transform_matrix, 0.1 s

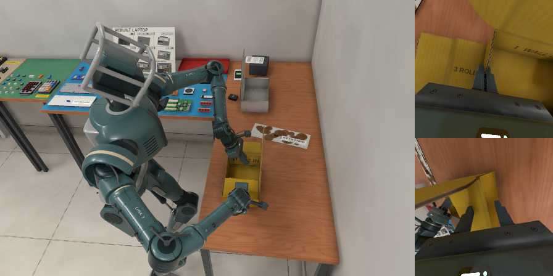R 457 -82 84, 1 60 -80, -1 -80 -60, 48. L 458 151 31, 50 -2 -87, -2 -100 1, 2. Base. Camera 506 -780 1099, -16 70 -70, 99 15 -8
right matrix: 1.000 -0.010 0.014 0.457 -0.017 -0.799 0.601 -0.082 0.005 -0.601 -0.799 0.084; gripper: 0.048
left matrix: 0.865 -0.021 0.501 0.458 -0.012 -1.000 -0.020 0.151 0.501 0.011 -0.865 0.031; gripper: 0.002
base: 0.000 0.000 0.000

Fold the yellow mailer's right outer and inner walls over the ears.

right matrix: 1.000 -0.009 0.015 0.457 -0.016 -0.869 0.495 -0.063 0.009 -0.495 -0.869 0.078; gripper: 0.057
left matrix: 0.872 -0.023 0.488 0.455 -0.012 -1.000 -0.026 0.151 0.488 0.017 -0.872 0.025; gripper: 0.000
